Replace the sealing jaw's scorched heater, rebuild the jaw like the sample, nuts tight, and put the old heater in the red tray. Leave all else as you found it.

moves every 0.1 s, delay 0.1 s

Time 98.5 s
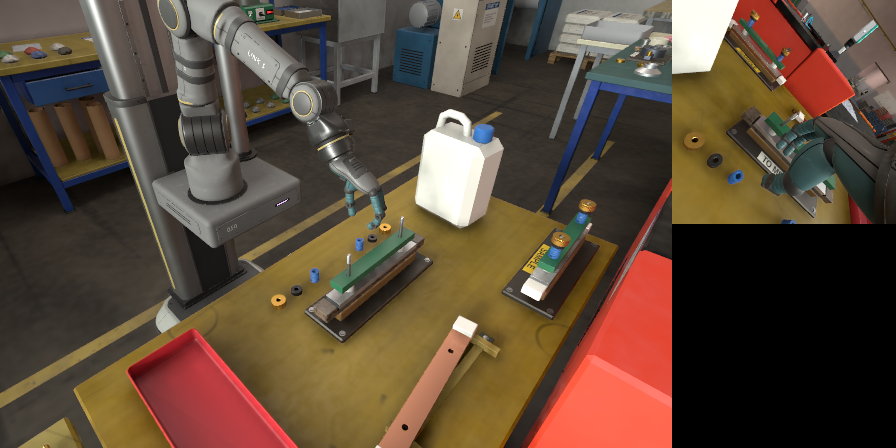C536 R514599388500600500573500431037t513515605i520564605m505564605e433526448

R511488443e507516451
R509515452
R506535466
R503539482
R501532493
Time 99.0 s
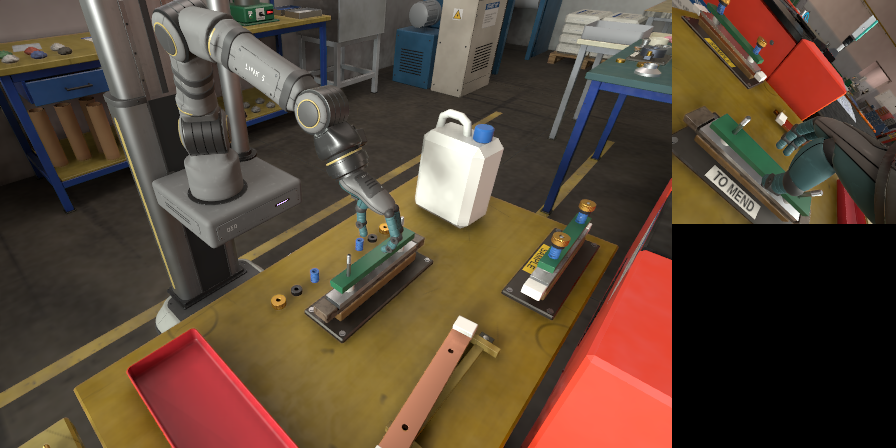C536 R518600369500600501573501431037t513515605i520564605m505565605e436532431

R500518498
R500508500
hold
hold
hold
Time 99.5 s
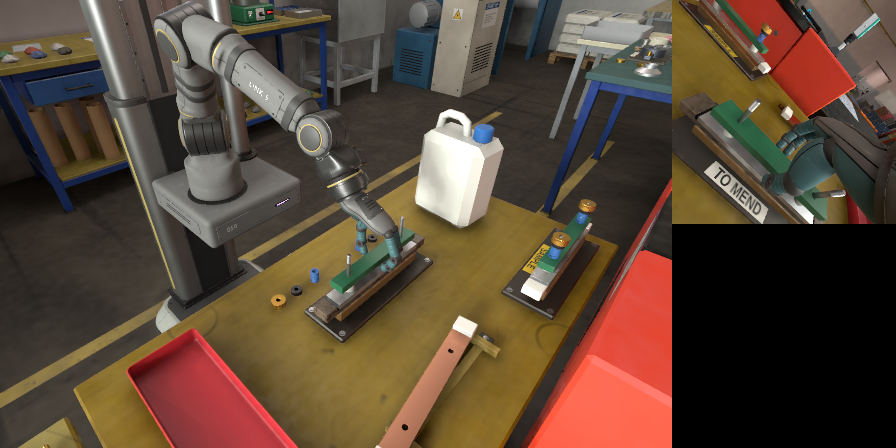C536 R518607368500600500573500431037t513515605i520564605m505565605e438534428

Rt500504500i500497500m500498500
Rt500506500i500495500m500496500
Ri500495500m500496500
Rt500505500i500495500m500496500
Rt500505500i500495500m500496500
Rt500505500i500495500m500496500
Rt499500500i500499500m500496500
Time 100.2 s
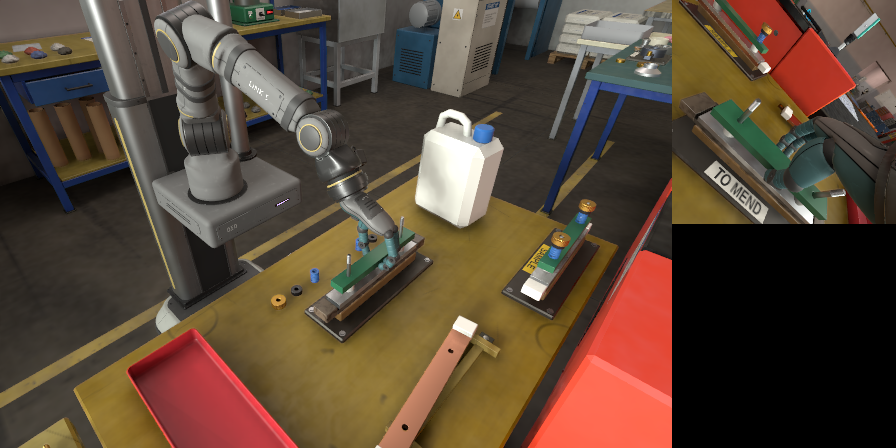C536 R518607368500600500573500431024t513521605i520558605m505559605e438534428

Rm500496500
Rt500506498i499496499m500499499
Rt501517495i499491498m500495498
Rt503526491i498487496m500491496
Rt503527490i498486496m500489496
hold
R500498500
R500497500
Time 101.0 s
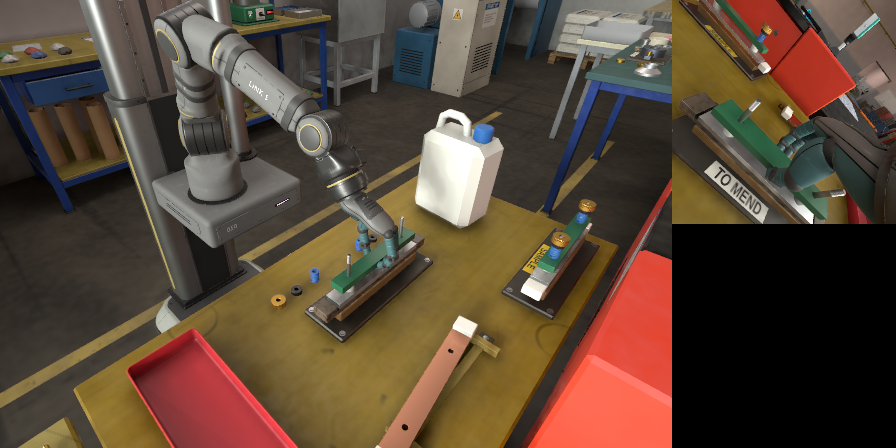C536 R518607368500600500573500431019t513524604i520556606m505556605e438534428

R500495500i499486495
R500494499
R500495499
hold
hold
